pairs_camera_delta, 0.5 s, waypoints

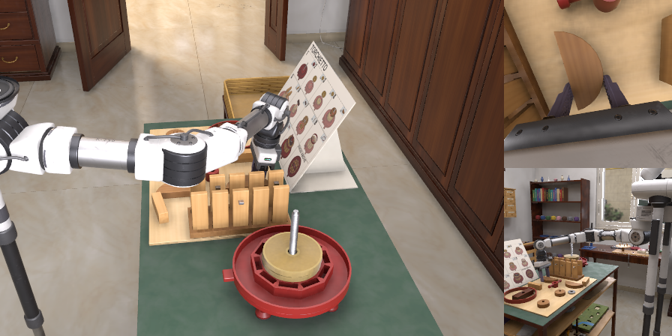R 12 35 1434, -18 83 53, -16 -56 82, 52. Base. Camera 858, 2 -83 -56

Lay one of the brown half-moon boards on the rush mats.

position x=+1 y=-54 z=-38 grip=-10
